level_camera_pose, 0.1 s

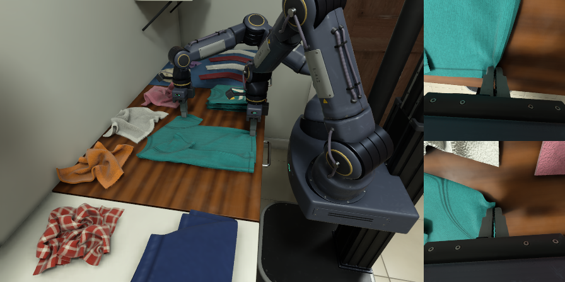R -124 530 881, -1 100 -5, 20 5 98, 3. L 133 534 751, -1 100 -5, 20 5 98, 3. Base. Camera 1349, -2 61 80, 100 3 0
R469633470499600495520505598003 L533633438499600495520505598003 B500500500

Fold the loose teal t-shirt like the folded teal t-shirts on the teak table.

R469627470499600496520504598003 L533631438499600496520504598000
